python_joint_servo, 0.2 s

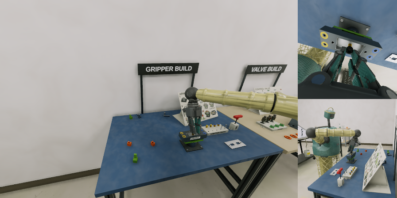R joints 122 52 61 104 -58 -103 -143, 634 -310 135, -40 -7 -91, 17 -99 0, 19. Torso joints 525. Base. Camera 143 -4 560, 92 -3 -39, -3 -100 0
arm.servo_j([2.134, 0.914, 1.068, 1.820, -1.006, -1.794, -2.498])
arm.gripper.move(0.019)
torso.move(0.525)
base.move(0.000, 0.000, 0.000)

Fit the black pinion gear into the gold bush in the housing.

arm.servo_j([2.128, 0.911, 1.065, 1.818, -1.004, -1.793, -2.501])
arm.gripper.move(0.000)
